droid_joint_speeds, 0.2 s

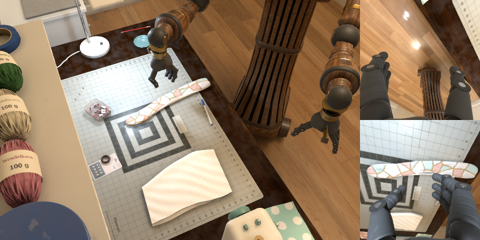R joints 27 23 74 -155 102 24, 586 -415 902, 1 6 -100, -87 49 2, 55, tips 0 -39 145, 23 34 147, 0 34 147, -23 34 147. L joints 48 0 53 0 -101 90, 698 236 954, 0 0 -100, 0 -100 0, 126, tips 0 76 145, 23 -74 147, 0 -74 147, -23 -74 147. Torso joints 858. Camera 1502 27 1994, -55 -22 -81, -36 93 -1

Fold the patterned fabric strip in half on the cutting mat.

[-0.09, -0.10, -0.33, -0.12, -0.44, -0.12, 0.58, 0.000, 0.011, 0.000, 0.000, -0.001, 0.000, 0.000, -0.001, 0.000, 0.000, -0.001, 0.000, -0.02, 0.00, 0.05, 0.00, -0.02, 0.00, 0.00, 0.000, 0.000, 0.000, 0.000, 0.000, 0.000, 0.000, 0.000, 0.000, 0.000, 0.000, 0.000, 0.000]
